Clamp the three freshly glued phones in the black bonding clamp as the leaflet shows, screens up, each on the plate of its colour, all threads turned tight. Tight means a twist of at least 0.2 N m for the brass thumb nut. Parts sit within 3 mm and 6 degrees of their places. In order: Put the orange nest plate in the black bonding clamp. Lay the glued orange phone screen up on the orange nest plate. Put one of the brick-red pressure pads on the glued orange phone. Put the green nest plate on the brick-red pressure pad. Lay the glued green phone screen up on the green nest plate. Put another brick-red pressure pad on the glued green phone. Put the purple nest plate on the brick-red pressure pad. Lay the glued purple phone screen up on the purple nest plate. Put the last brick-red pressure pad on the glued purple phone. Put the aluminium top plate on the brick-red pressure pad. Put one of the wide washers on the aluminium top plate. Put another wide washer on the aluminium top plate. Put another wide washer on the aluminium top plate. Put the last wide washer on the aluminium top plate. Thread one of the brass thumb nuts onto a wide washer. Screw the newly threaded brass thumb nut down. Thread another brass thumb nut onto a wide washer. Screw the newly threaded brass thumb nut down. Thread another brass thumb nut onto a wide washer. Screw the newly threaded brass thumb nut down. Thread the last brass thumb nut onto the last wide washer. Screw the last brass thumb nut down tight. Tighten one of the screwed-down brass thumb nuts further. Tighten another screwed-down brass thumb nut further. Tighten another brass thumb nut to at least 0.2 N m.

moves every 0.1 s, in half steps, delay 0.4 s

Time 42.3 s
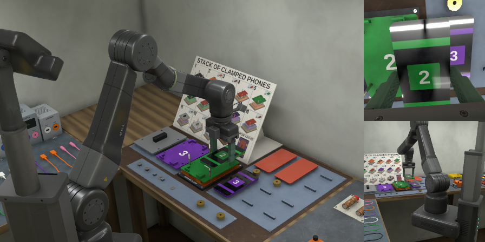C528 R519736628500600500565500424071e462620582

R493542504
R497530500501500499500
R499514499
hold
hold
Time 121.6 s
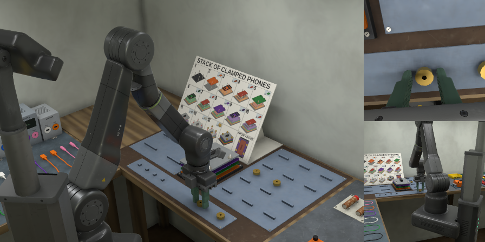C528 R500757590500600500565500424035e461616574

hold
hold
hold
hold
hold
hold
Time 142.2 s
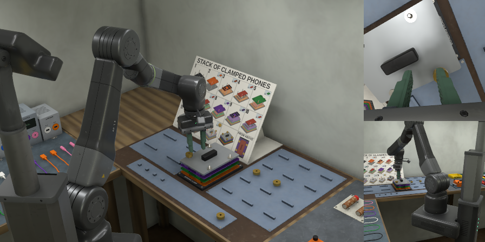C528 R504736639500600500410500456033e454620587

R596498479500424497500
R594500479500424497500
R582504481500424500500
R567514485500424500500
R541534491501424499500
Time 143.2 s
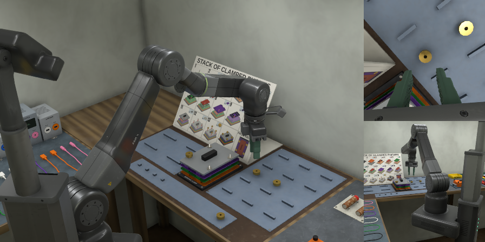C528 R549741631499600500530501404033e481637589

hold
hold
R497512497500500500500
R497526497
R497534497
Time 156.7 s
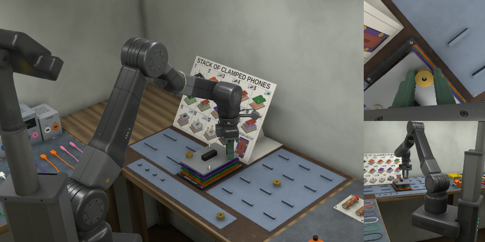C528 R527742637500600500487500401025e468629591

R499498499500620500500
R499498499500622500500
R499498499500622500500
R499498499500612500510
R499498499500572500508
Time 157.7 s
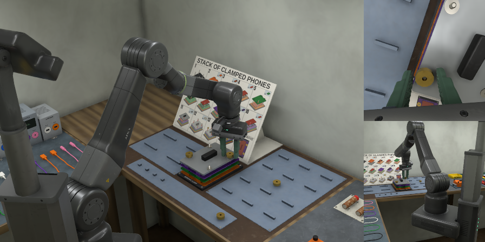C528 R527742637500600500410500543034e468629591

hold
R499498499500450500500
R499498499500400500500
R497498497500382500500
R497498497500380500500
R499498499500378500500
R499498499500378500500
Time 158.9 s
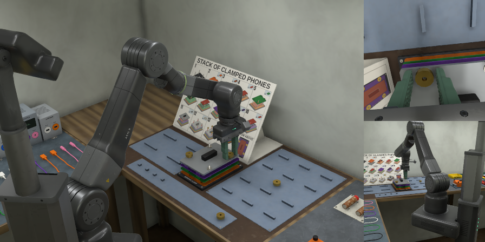C528 R527742637500600500431500428033e468629591

R499498499500378500500
R499498499500380500500
R499498499500380500500
R499498499500378500500
R499498499500378500500
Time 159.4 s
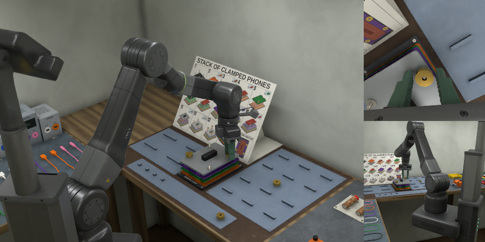C528 R527742637500600500534500406033e468629591

R496498499500380500500
R497498497501380499500
R499498499501378499500
R499498499500378500500
R499498499500380500500
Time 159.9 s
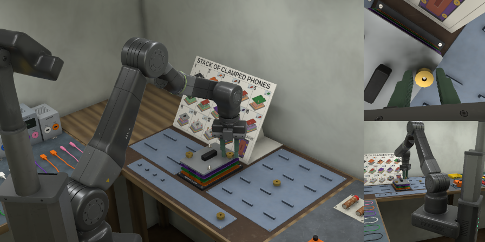C528 R527742637500600500600500502033e468629591

R499498499500380500500
R497498497500380500500
R496498499500378500500
R497498500501378499500
R499498499501388499483
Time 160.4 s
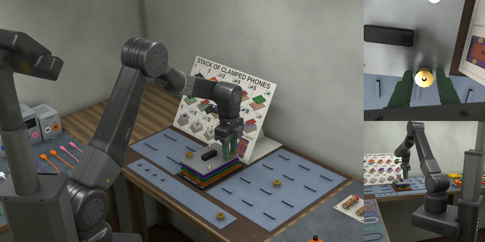C528 R527742637500600500552500585033e468629591

R499498499500430500500
R499498499500474500500
hold
hold
hold
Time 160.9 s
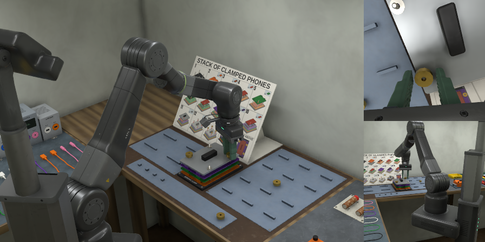C528 R527742637500600500448500585033e468629591

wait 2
R497498497500550500500
R497498497500600500500
R497498497500618500500
R496498499500620500500
R496498499500622500500
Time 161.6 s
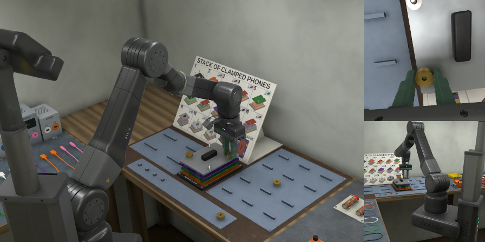C528 R527742637500600500441500581024e468629591

R496498499500622500500
R497498500500620500500
R497498500500620500500
R497498500500622500500
R497498500500622500500
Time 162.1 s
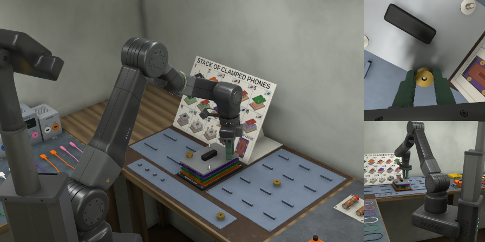C528 R527742637500600500535500594024e468629591

R497498500500620500500
R497498500500620500500
R497498500500622500500
R497498500500622500500
R497498500500620500500
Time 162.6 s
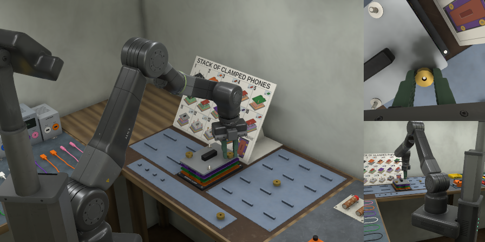C528 R527742637500600500600500498024e468629591

R499498499500620500500
R499498499500622500500
R499498499500622500500
R499498499500622500500
R499498499500620500500
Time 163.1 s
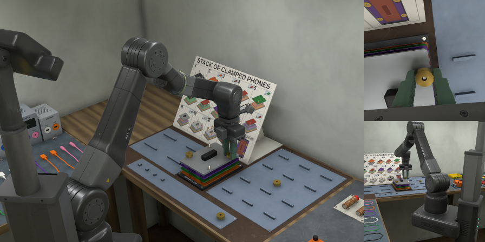C528 R527742637500600500551500414024e468629591

R499498499500620500500
R499498499500622500500
R499498499500622500500
R499498499500620500500
R497498497500620500500
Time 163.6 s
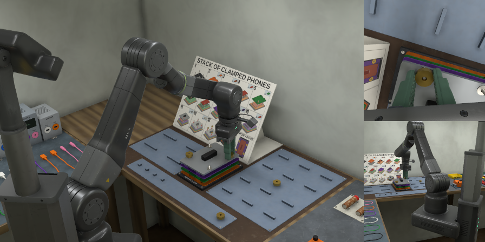C528 R527743637500600500445500416024e468629591

R497498497500614500510
R497498497500572500509
R497498497500526500500
hold
R497498500500500500500
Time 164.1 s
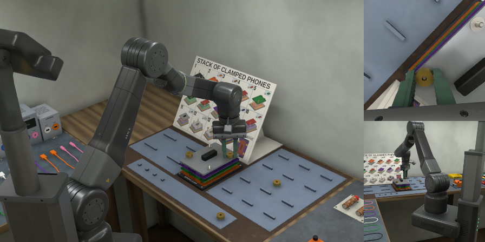C528 R527743637500600500403500523024e468629591

hold
hold
hold
hold
hold
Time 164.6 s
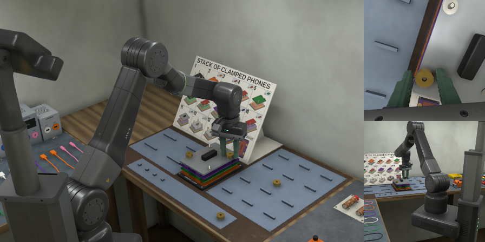C528 R527743637500600500410500544033e468629591

R501480496500456500500
R509462492500414500500
R527462479500396500500
R547474465500396500500
R571486453500394500500
R584494443500394500500
R588498439500394500500
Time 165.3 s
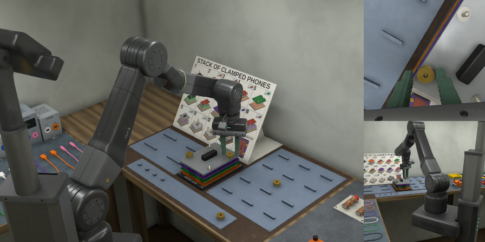C528 R529738636500600500400500505033e468628589

R588498439500394500500
R581502443500394500500
R571510450501396499500
R547530465501396499500
R524548482499394499500
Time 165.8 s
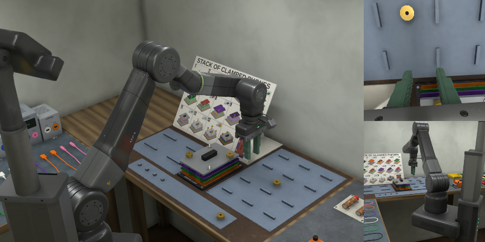C528 R550735623500600500440500420033e480632583

R507548493499394499500
R500536497501402499500
R497518497501438499500
R497504497500476500500
hold
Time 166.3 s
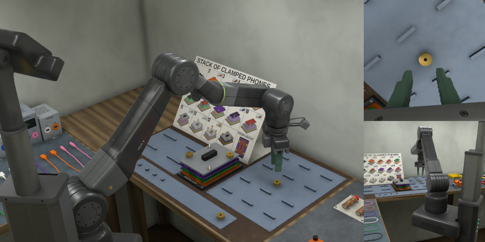C528 R564742614500600500523500403033e489639582

hold
R499512499
R499526499
R497536500
R497534500
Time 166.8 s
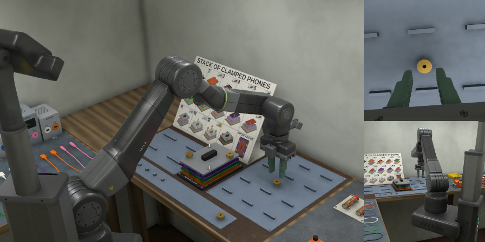C528 R564747613500600500566500425033e490641582

R499528499
R499520499
R499510499
hold
hold
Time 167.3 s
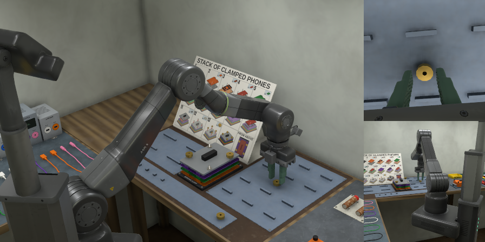C528 R564754613500600500565500424033e492644584

R497498497500500500483
hold
hold
hold
hold
hold
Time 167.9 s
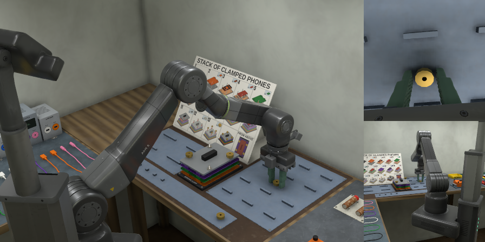C528 R564757613500600500565500424033e493646584

hold
R497496500500500500492
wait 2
R499498499
R499496499501492499500
R499480499501460499500
R499458499500428500500
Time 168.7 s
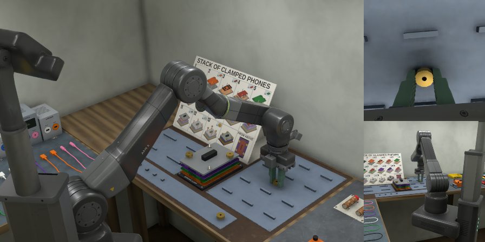C528 R564757613499600500565500424023e493646584

R499434499499410499500
R496420499499406499500
R487420501500408500500
R475434502500408500500
R448458506500406500500
R421480510500406500500
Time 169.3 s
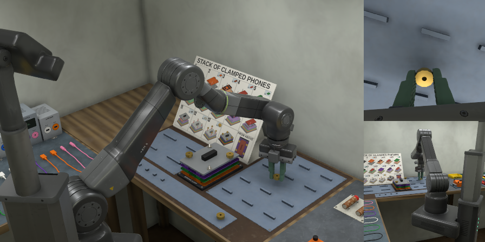C528 R564747613500600500595500469023e489640582

R404494513500408500500
R397498514500408500500
R394498514500406500500
R392498516500406500500
R392498516499408501500
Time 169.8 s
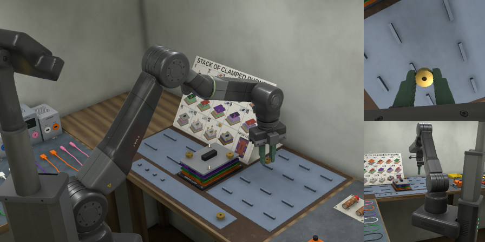C528 R551735615500600500585500552023e477628580

R395498513499408501500
R409498510501406501500
R428500509501406501500
R453508506500408500500
R475516502500414500500
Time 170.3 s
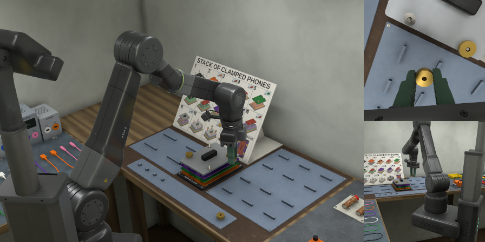C528 R523735620501600499515500599023e461618579

R492512500500446500500
R497504497500480500500
hold
R499498499
hold
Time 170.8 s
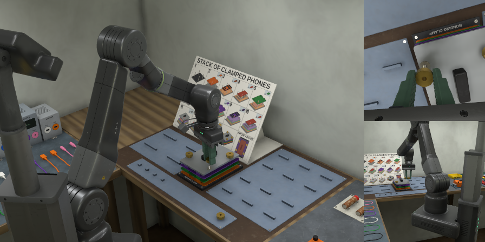C528 R509738622500600500438500579023e456616579

hold
R499500499
R499504499
R497506500
R496508499
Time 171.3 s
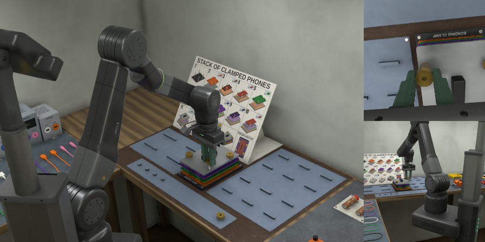C528 R509738622500600500436500576023e456616579

R497508497
R499508499
R499508499
R499508499
R499506499
